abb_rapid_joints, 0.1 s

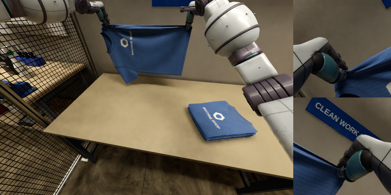R joints 107 19 -44 71 21 -62 35, 1063 -117 527, 61 0 -79, 79 1 61, 0, tips 22 45 153, 29 65 156, 7 63 155. L joints -33 136 57 59 88 -19 27, 1065 468 531, 61 -1 -79, -79 0 -61, 0, tips 20 -46 154, 32 -64 155, 5 -63 154. Torso joints 440. Base. Head 10 42. Camera 217 14 602, 73 13 -67, 17 -98 0
T_ROB_R: MoveAbsJ [107.4,19.4,-44.1,70.8,20.6,-62.4,34.6], vmax, fine, tool0;
T_ROB_R: g_MoveTo 0.0;
T_ROB_R: Set_thumb [21.5,45.2,153.4];
T_ROB_R: Set_index [29.3,64.9,155.5];
T_ROB_R: Set_middle [7.3,63.2,154.7];
T_ROB_L: MoveAbsJ [-33.2,135.7,57.3,58.5,88.1,-18.9,26.8], vmax, fine, tool0;
T_ROB_L: g_MoveTo 0.0;
T_ROB_L: Set_thumb [19.8,-45.9,153.7];
T_ROB_L: Set_index [31.7,-63.9,155.4];
T_ROB_L: Set_middle [4.6,-63.0,154.1];
Set_torso [440.3];
Set_base [0.0,0.0,0.0];
Set_head [10.1,42.0];

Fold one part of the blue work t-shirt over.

T_ROB_R: MoveAbsJ [108.2,18.2,-44.0,67.7,18.9,-58.8,34.5], vmax, fine, tool0;
T_ROB_R: g_MoveTo 0.6;
T_ROB_R: Set_thumb [25.9,79.6,138.6];
T_ROB_R: Set_index [28.5,38.8,143.4];
T_ROB_R: Set_middle [6.8,53.2,149.1];
T_ROB_L: MoveAbsJ [-34.4,137.4,57.9,55.0,88.4,-16.7,26.4], vmax, fine, tool0;
T_ROB_L: Set_thumb [25.5,-81.1,138.9];
T_ROB_L: Set_index [27.9,-39.3,144.2];
T_ROB_L: Set_middle [6.3,-53.2,148.9];
Set_base [0.0,-0.1,0.0];
